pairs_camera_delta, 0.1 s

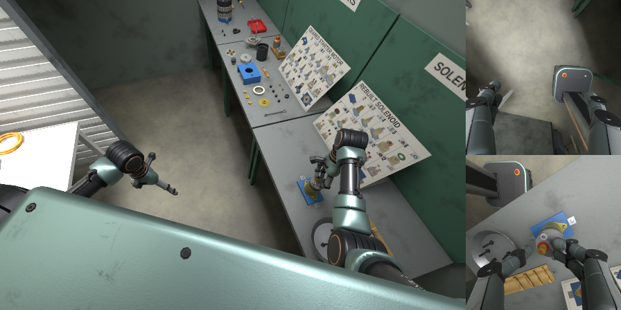R 351 101 767, -2 61 79, 16 -78 61, 31, tips 0 -25 146, 12 23 146, -12 23 147. L -288 122 716, 0 50 87, 97 21 -12, 126, tips 0 75 145, 12 -74 147, -12 -74 147. Base. Camera 1660, 0 -50 -86

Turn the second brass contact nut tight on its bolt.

R: position x=+10 y=+0 z=+1 rotation rx=+0.0 ry=-13.7 rz=-24.2 grip=+1 thumb thumb_x=+0 thumb_y=+0 thumb_z=+0 index index_x=+0 index_y=+0 index_z=+0 middle middle_x=+0 middle_y=+0 middle_z=+0 | L: position x=+0 y=+0 z=+0 | base forward=+0 left=+0 turn_left=+0.0
